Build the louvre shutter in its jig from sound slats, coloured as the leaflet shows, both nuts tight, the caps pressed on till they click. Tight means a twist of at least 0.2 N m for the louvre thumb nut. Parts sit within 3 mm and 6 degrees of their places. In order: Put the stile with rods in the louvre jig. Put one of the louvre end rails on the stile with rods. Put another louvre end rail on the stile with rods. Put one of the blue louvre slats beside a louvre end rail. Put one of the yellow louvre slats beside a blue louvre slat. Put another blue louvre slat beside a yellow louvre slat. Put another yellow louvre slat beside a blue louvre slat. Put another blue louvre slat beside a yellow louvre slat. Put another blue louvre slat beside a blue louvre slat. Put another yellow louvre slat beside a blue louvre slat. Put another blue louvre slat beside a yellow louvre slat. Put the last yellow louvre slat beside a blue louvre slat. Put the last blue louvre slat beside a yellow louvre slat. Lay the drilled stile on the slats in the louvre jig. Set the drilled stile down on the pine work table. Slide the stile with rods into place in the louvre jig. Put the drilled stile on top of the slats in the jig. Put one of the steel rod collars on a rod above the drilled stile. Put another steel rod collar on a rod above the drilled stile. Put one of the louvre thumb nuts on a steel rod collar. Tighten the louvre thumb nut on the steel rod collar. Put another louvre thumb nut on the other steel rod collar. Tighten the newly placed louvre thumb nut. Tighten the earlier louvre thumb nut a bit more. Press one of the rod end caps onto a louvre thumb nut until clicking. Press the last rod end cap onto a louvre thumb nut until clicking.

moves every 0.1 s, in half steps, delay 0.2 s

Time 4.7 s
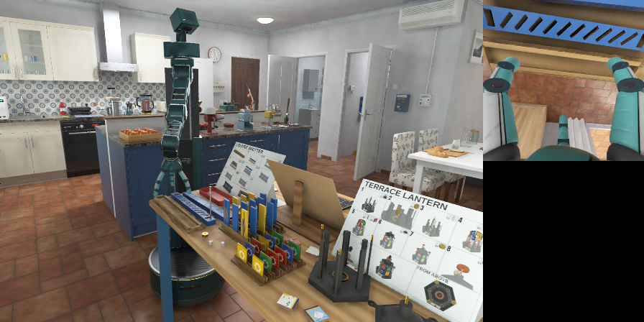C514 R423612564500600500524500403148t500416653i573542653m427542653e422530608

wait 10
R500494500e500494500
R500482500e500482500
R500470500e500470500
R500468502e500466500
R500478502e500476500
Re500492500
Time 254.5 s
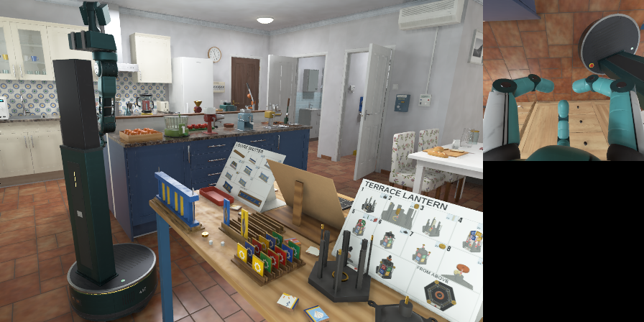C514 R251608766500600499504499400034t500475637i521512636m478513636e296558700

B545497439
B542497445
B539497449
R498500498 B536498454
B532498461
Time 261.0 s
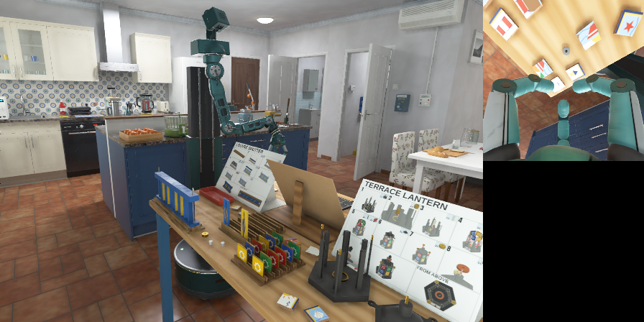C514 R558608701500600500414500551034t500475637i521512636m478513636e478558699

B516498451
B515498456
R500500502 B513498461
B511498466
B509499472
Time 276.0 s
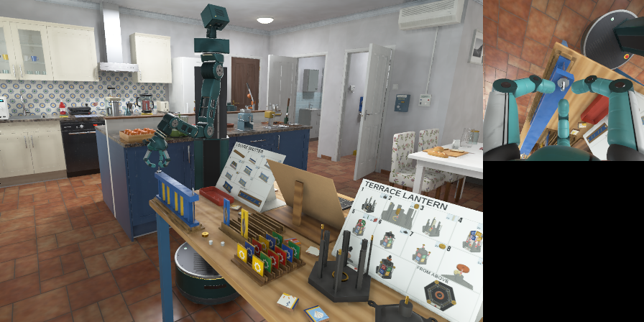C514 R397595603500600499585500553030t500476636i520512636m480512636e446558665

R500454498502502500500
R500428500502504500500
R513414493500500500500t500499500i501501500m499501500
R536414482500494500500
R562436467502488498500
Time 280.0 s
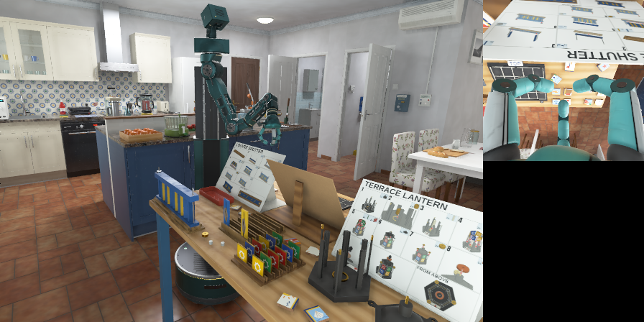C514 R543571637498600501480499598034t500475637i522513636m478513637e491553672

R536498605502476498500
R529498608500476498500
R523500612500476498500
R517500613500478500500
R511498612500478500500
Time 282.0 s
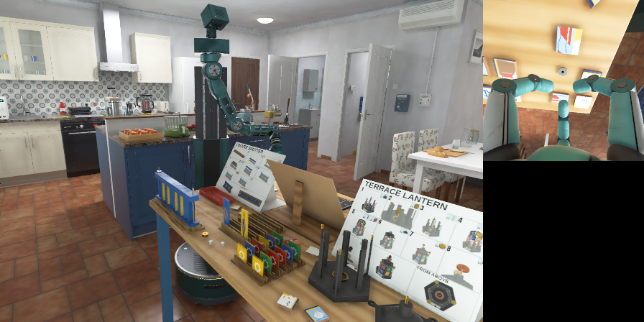C514 R556627699500600500476500597034t500475637i522513636m478513637e492552695

R500520500
hold
hold
hold
hold
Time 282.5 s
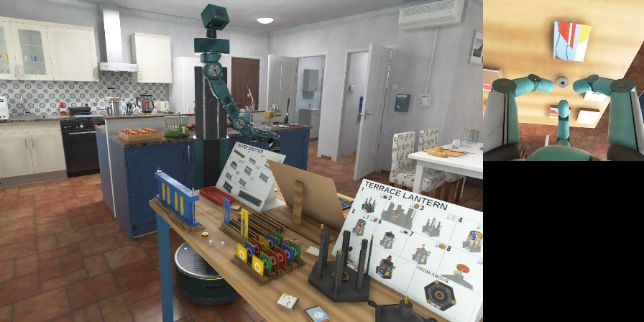C514 R556636699500600500476500597034t500475637i522513637m478513637e495551696

R500508498502500498500
R500518498504500497500
R500528498506500497500
R502534500506500497500
R502530500
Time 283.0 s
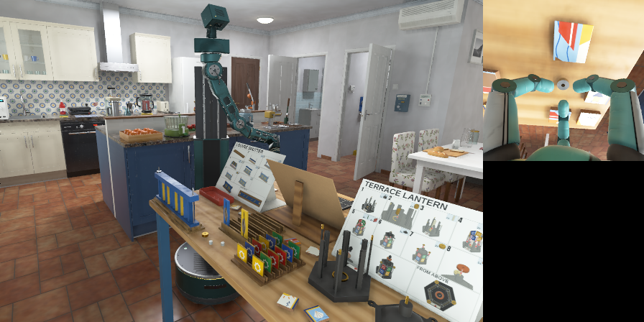C514 R556639699502600503475498597034t500475637i522513636m478513637e495551695

R502522500
hold
R500504502
Rt500505501i496498501m504497500
hold
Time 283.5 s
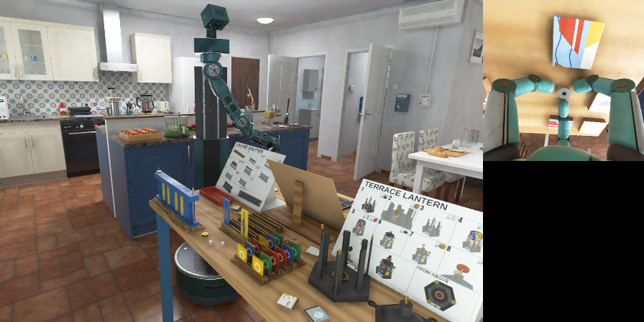C514 R556643699503600504475497597033t500475636i521512636m478513637e498549696

Rm504497500
Rt500503501i496498501m505497500
Ri496498501
Rt500503501i496498501m505497500
Rt500503500i496497500m505497499
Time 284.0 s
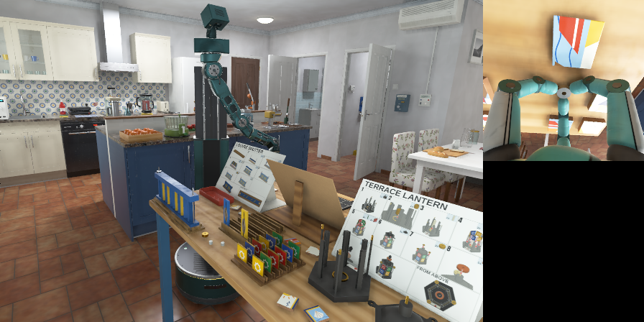C514 R556643699503600504475497597020t500481636i516509636m484509637e498549696

Rt500499500i499499499m502499499
Rt500501498i496498497m504498496
Rt500502498i495497496m505497495
R498500500i495497497m505497496
R498492500
R498476498i496498498m504498498
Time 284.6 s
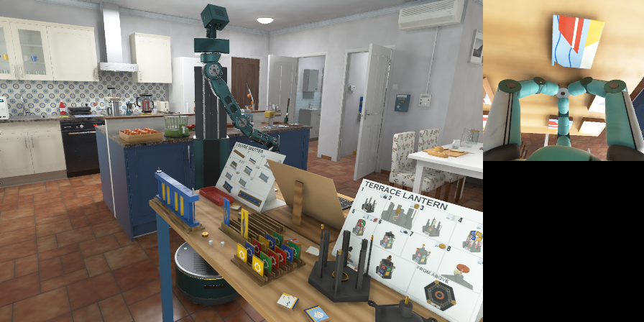C514 R556644699503600504475497597017t500482635i514508635m486508636e498549696

R498460498
R498458498
R498466500
R500478500
R500490500
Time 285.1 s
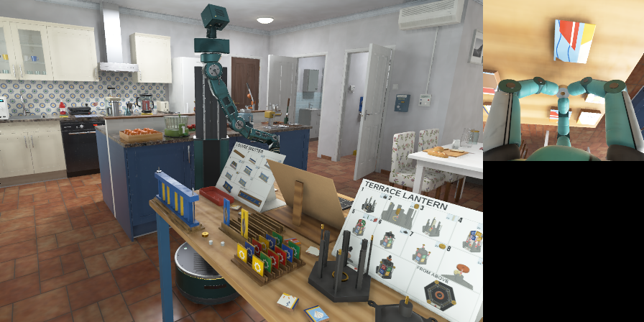C514 R556636699503600504475496597017t500482635i514508636m486508636e492553694

hold
hold
R500488500
R500470500498500500500
R500444500496498502500
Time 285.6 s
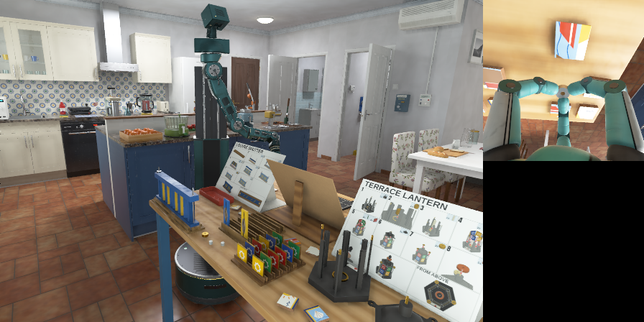C514 R556634699503600504475496597017t500482636i514508636m486508636e491553694

R500420500496496503500
R500402502498490504500
R501398506499484506500
R505406511501476506500
R507418513505468505500i497497498m503497498
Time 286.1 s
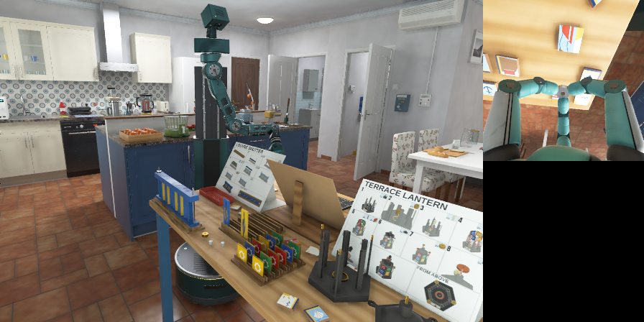C514 R556615699501600502471498596017t500482636i514508636m486508636e488554693

R507426511507464505500i497497498m503497498
R505430507506462503500i497496498m503497498
R503432504504462500500i497496498m503497498
R500434502504462500500t500503498i497496498m503497498
R498434498502462500500i497496498m503497498
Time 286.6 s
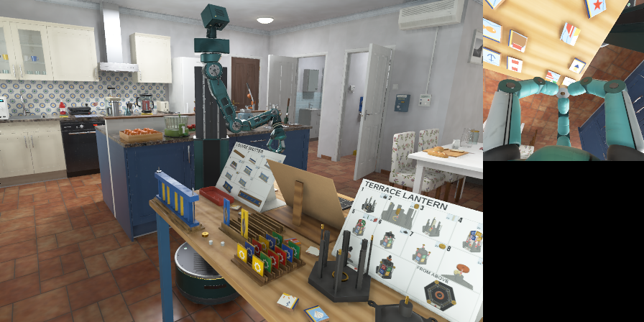C514 R557594701497600506443493582017t500482636i514508636m486508636e489554693

R497436496498462498500i497496497m503497498
R495436493497462496500i497496497m503497498
R493438487495464495500i497496498m503497498
R493442473495470493500i497496498m503497498
R495450455495478493500i497496498m503497498
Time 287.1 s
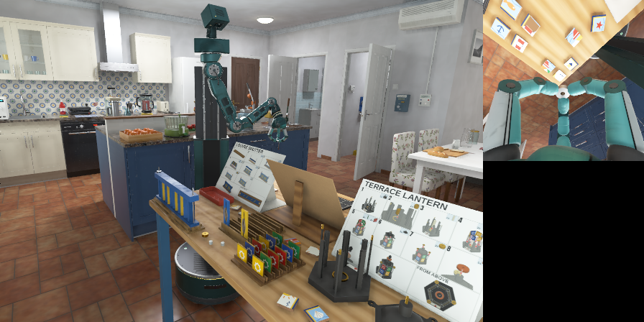C514 R557577700497600504419495558017t500482635i514508636m486508636e491553693

R495468425496498498500i497496498m503497498
R498488401498518500500i497496498m503497498
R497500391500528500500i497496497m503497498
R495500389500530500500i497496497m503497498
R489500390500530500500i497496497m503497498
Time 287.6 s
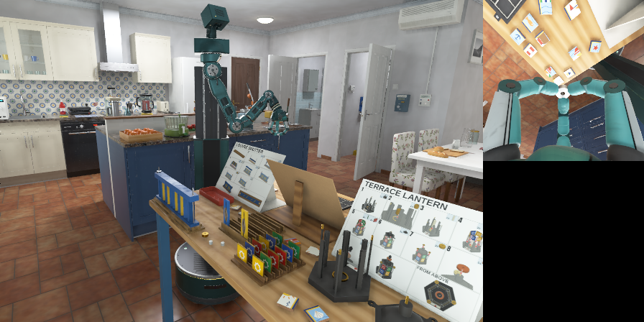C514 R556568683500600500417500555017t500482635i514508636m486508636e491554685

R483500391498532500500i497496498m503497498
R474500394498532500500i497496498m503497498
R468500395498530502500i497496498m503497498
R462500397498530502500i497496497m503497498
R458500398498530500500i497496497m503497498
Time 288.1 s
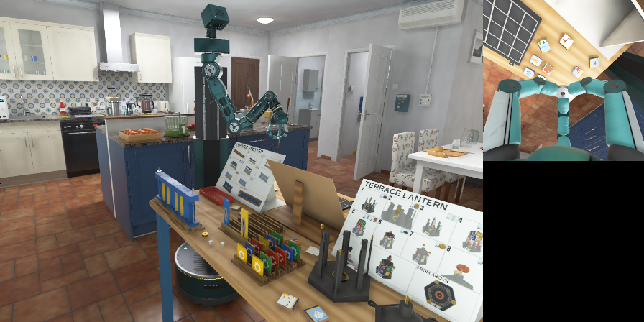C514 R551568654501600501435500576017t500482635i514508636m486508636e490554675

R451500402500530500500i497496497m503497498
R445500403500530500500i497496498m503497498
R440498408498530500500i497496498m503497498
R436498414498530500500i497496498m503497498
R429500417498530502500i497496497m502496498
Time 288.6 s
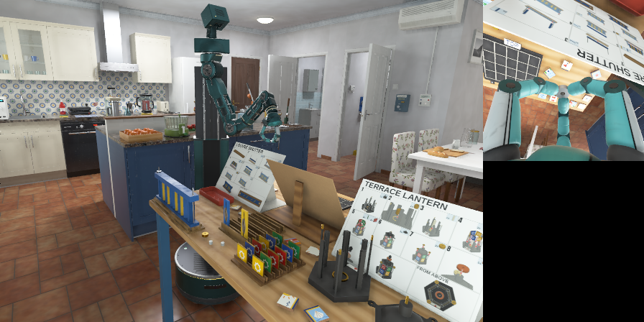C514 R539568628501600501458499591017t500482635i514508636m486508636e487554666

R431500423500528502500i497496497m502496498
R455500452500518502500i497496497m502496498
Ri497496498m502496498
R500500500i497496498m502496498
R502500502498500500500i497496498m502496498
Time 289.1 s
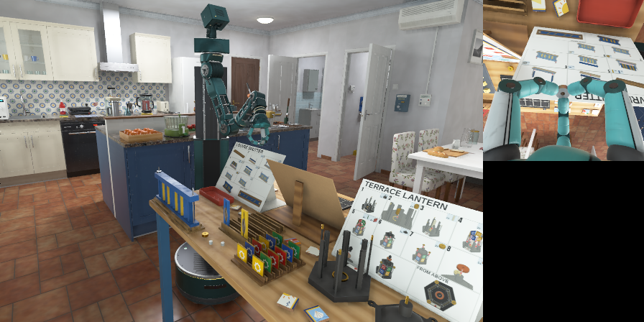C514 R524568610500600501479499598017t500482635i514508636m486508636e483553660

Ri497496497m502496498
R494500497500502500500i497496497m502496498
R465500472500512500500i497496497m502496498
R432500446500524500500i497496498m502496498
R413500435500530500500i497496498m502496498
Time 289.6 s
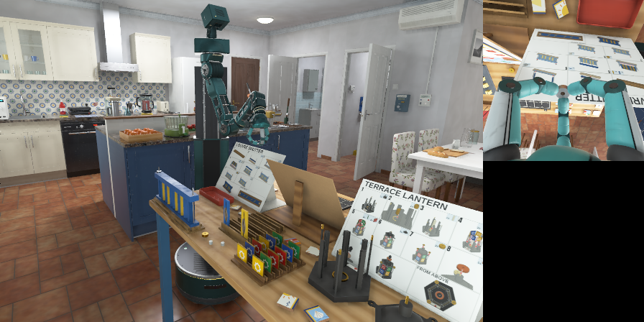C514 R523568610500600500481500598017t500482635i514508636m486508636e482554659

R407500438500530500500i497496498m502496498
R404500444500530500500i497496497m502496498
R401500450500530502500i497496497m502496498
R401500456500532502500i497496497m502496498
R396500461498532502500i498496497m502496498
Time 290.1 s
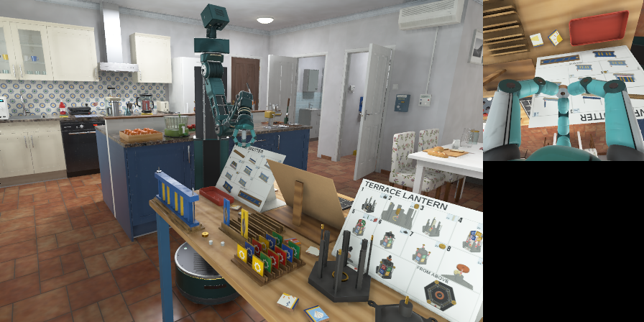C514 R500568594501600501507499600017t500482635i514508636m486508636e474554653

R393500469498530502500i498496498m502496498
R392500477500530502500i497496498m502496498
R391498483500530500500i497496498m502496498
R393498487500530500500i497496498m502496498
R392500493500530502500i497496498m502496498
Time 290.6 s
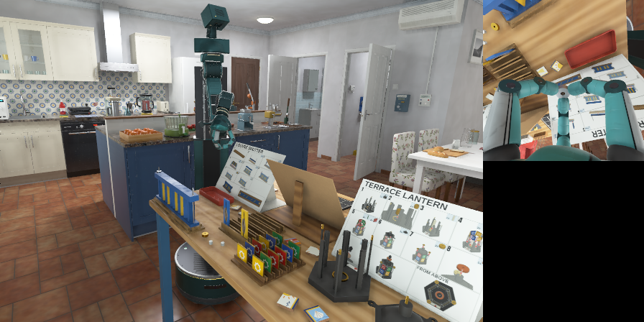C514 R472568585501600500535499594017t500482635i514508636m486508636e464554649

R391502499500530502500i497496498m502496498
R390500507500530502500i497496498m502496498
R391500515500530502500i497496497m502496498
R391500521500532502500i497496497m502496498
R392500525500532502500i497496498m502496498
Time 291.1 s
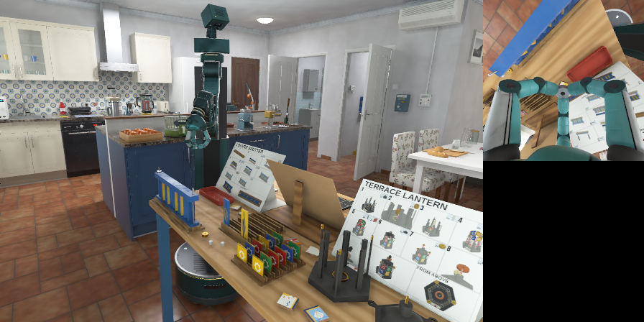C514 R443568585501600500559499581017t500482635i514508636m486508636e454554649

R395500532500530502500i498496498m502496498
R399500538500530502500i498496498m502496498
R402500545500530502500i497496498m502496498
R403500551500530502500i497496498m502496498
R405500557500530500500i497496498m502496498
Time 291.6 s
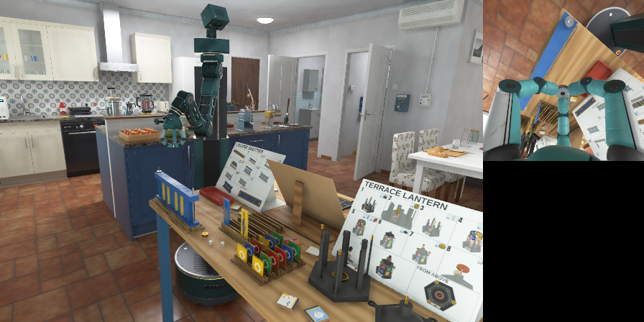C514 R415568593501600500579500561017t500482635i514508636m486508636e445554651

R408500561502530500500i497496498m502496498
R414498566502530502500i497496498m502496498
R417500571502530502500i497496497m502496498
R422500575500530502500i497496497m502496498
R426500580500530500500i497496497m502496498
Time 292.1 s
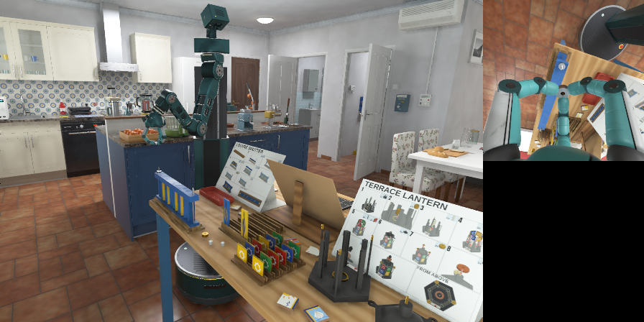C514 R391568609501600500593500537017t500482635i514508636m486508636e436554656

R434500579500528500500i498496498m502496498
R441500570502526502500i498496498m502496498
R456500551502520502500i497496498m502496498
R472498531502512500500i497496498m502496498
R488500513i497496498m502496498
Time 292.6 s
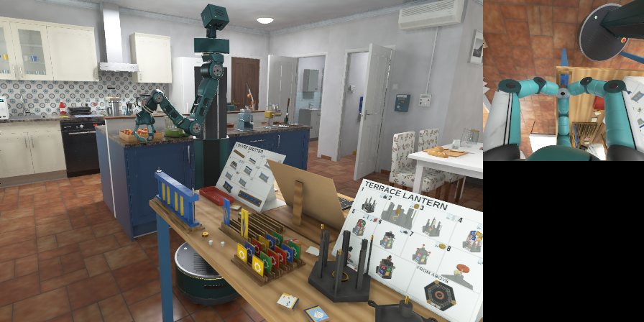C514 R373569628500600499599500512017t500482635i514508636m486508636e430554662

R498500504i497496498m502496498
Ri497496498m502496498
Ri497496497m502496498
Ri497496497m502496498
Ri497496497m502496498 B499500504
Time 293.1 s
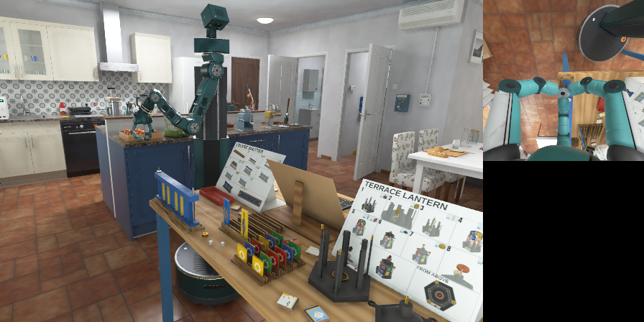C514 R371568631501600500600499509017t500482635i514508636m486508636e429553662

Ri497496498m502496498 B496500510
Ri497496498m502496498 B493500519
Ri497496498m502496498 B491500527
R502498502i497496497m502496498 B488500535
R502500500i497496497m502496498 B485499542
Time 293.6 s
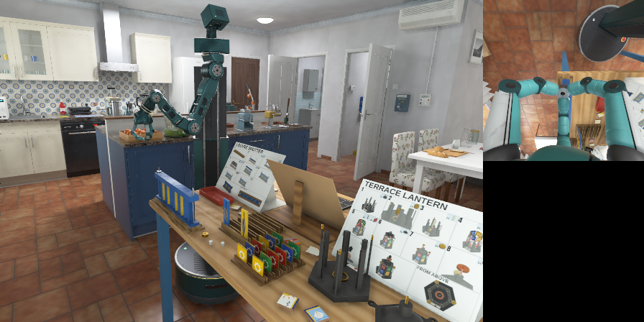C514 R373569630501600500599499513017t500482635i514508636m486508636e430553663

Ri497496497m502496498 B483499548
Ri497496498m502496498 B481499554
Rt500503499i497496498m502496498 B479499559
Ri497496498m502496498 B477499566
R502498500i497496497m502496498 B475498571
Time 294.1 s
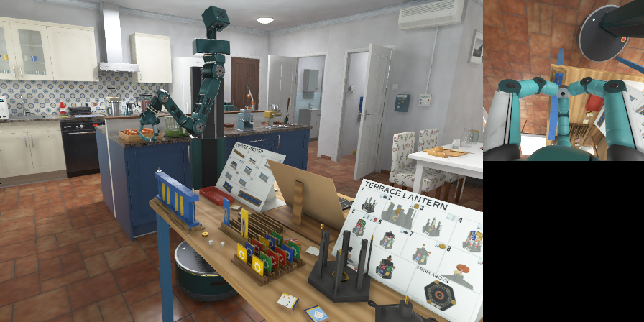C514 R385569626500600500596499529017t500482635i514508636m486508636e435553669

Ri497496497m502496498 B473498576
Ri497496497m502496498 B472498578
Ri497496498m502496498 B471498580
Ri497496498m502496498 B470498583
Ri497496497m502496498 B470498585
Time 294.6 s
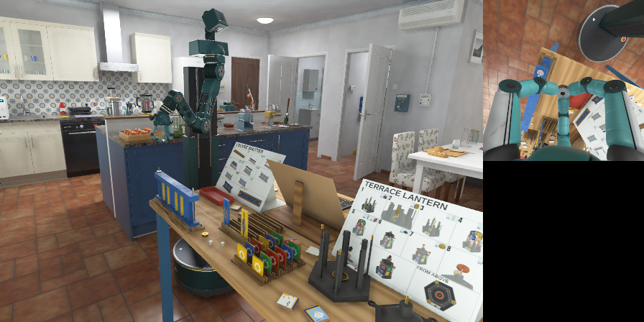C514 R404568623500600500584499554017t500482636i514508636m486508636e441553679

Ri497496497m502496498 B470497587
Ri497496497m502496498 B469497587
Ri497496497m502496498 B469497585
Ri497496498m502496498 B470497582
Ri497496498m502496498 B471497581
